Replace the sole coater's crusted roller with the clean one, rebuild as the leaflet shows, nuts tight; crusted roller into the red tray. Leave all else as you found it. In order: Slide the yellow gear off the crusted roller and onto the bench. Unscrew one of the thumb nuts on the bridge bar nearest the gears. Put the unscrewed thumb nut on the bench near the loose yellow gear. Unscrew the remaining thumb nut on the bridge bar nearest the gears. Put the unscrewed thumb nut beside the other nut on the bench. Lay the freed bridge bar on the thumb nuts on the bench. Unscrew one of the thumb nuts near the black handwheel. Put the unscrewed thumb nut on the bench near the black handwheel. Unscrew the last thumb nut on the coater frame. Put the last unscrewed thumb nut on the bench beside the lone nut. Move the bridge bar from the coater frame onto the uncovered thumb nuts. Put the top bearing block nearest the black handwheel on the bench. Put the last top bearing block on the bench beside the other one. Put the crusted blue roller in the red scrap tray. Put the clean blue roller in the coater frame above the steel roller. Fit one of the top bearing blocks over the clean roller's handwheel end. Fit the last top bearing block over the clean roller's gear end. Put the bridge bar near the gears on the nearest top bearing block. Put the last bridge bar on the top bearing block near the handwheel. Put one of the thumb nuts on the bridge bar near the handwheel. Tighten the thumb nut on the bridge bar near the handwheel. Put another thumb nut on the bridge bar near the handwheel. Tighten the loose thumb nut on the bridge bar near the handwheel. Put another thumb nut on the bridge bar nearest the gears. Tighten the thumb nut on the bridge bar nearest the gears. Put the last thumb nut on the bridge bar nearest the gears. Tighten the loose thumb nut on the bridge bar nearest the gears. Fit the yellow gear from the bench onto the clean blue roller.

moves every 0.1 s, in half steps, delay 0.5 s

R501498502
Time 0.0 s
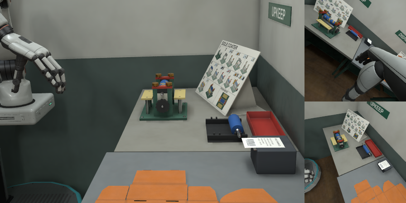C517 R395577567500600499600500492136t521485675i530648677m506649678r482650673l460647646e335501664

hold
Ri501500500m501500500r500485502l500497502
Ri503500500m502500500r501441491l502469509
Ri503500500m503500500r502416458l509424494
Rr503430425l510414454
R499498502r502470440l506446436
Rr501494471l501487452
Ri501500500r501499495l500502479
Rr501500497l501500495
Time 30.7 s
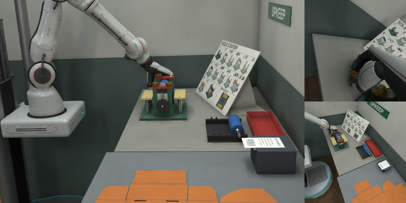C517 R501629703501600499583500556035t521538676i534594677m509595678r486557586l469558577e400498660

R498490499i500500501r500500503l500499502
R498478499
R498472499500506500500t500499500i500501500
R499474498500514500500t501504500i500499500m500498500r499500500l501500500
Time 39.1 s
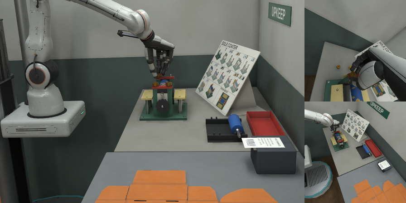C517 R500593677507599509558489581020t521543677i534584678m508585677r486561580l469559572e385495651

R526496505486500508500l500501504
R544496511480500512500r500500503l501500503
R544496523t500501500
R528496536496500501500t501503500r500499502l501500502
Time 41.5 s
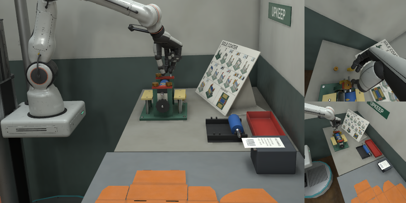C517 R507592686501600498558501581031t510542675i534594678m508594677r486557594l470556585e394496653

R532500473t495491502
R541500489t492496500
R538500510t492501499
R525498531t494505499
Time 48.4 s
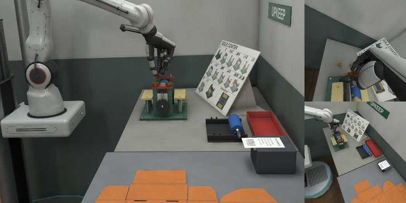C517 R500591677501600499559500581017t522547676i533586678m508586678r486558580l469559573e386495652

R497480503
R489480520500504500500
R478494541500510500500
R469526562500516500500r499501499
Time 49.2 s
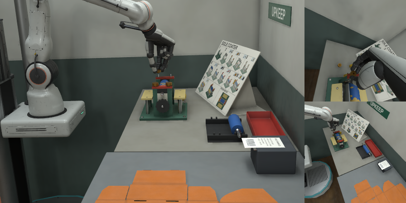C517 R499588679501600499560500580017t522547676i533586678m508586678r486560580l469559572e384494652

R477604546501522498500
R482592534501518498500
R489576520501514498500t500509497i499495498m500495498
R494548508501510498500t500503499i500498499m500498499
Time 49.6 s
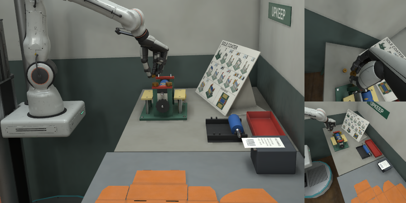C517 R493599693500600498570501571017t522548676i533586678m509586678r485561579l469560572e379494653

R496528501t500499500i500501500m500501500
R499508498i500502500m500502500
Rt500499500i500502500m500502500
R498500499t500498500i500503500m500503500
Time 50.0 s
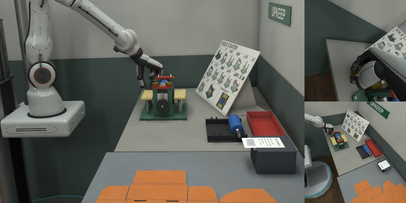C517 R488621704500600499580501559016t522548676i534585678m509585677r486561579l469560572e386495656

Rt500494500i500506500m500507500r500499502l500499502
Rt500493500i500507500m500507500r500500505
Rt500492501r500499506l501497507
R499496498t500494501i500503501r500495506l502496506
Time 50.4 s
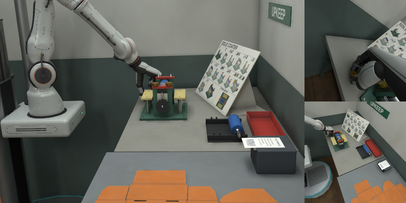C517 R488629705501600499583500556019t522546676i534586678m509587677r486561579l469560572e390495658

R499486498i500502501r500496506l501498507
R499474498500502500500t500495500i500504500m500504500r500499506l501500505
R501460496500506500500t500492500i500509500m500509501r500501505l500501504
R502450493500512500500t500488500i500513500m500514501r500500503
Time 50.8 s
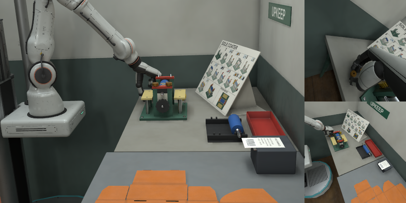C517 R488629705501600499583500556030t521541676i534592677m509593677r486560582l468559574e390495658

R507442488500518500500t500485500i500516500m500516500r500500502l500500501
R515434477500522500500t500483500i500517500m500517500
R521430470500524500500t500485500i500515500m500515500
R528422457500528500500m500510500
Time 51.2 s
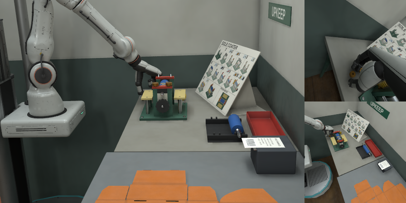C517 R488626705501600499583500555040t521535677i534596678m509596677r486557590l469556582e388495657

R537418446498530501500
R547418436498534501500
R550426431498534501500
R549442429498532501500
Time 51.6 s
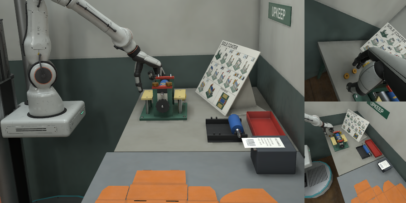C517 R489614703501600500589499545075t521518677i534615678m509615678r486557593l469556584e380494654

R546460434498528501500
R535486451498520499500
R517510477
R502516493496502499500
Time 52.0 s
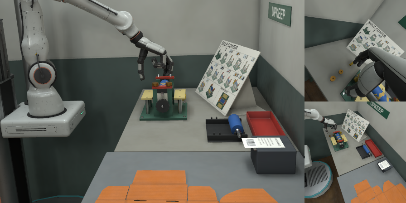C517 R497597692501600501597499523094t521509677i534624678m509625678r486557594l469556584e374494652

hold
R498500501
R498500501500500500500
hold
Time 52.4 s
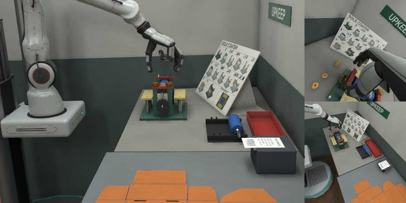C517 R507588679500600501600500503095t521508677i534624678m509625678r486557594l469556584e376494653

hold
R499504498
R501512498
R501518498
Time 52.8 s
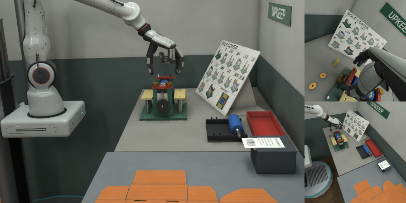C517 R507591678501600499600499502095t521508677i534624678m509625678r486557594l469556584e378494653

R499522498
R498520499
R498516499
R498510501
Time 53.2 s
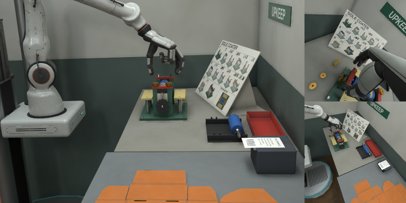C517 R507592678501600499600499502095t521508677i534624678m509625678r486557594l469556584e378494653

hold
hold
Rt500501500m500499500
Rt500507500i500494500m500493500
